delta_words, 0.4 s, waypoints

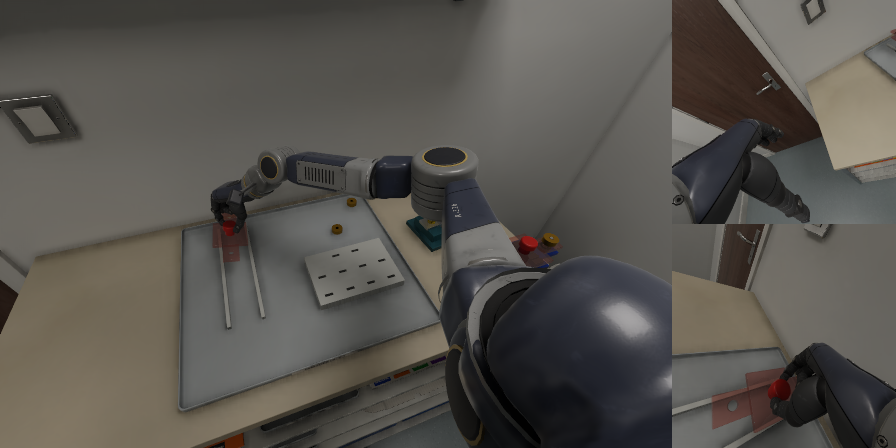R -254 513 527, -20 98 -7, -89 -15 43, 14, tips 15 26 124, 15 66 125, 6 45 63, -10 42 56, -22 41 51. L -560 256 -61, 0 100 0, 56 0 -83, 96, tips 15 12 123, 21 -106 124, 4 -106 125, -13 -107 122, -28 -104 102. Base. Head -34 44. Camera 601, 0 70 72, 100 0 0

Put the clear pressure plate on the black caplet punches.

R right 156 up 49 away 22 tipnear 3 cw 22 tipright 4 close 14t501517495i502485495m500500500r500500500l501499501 L right 1 tipaway 0 B500500500
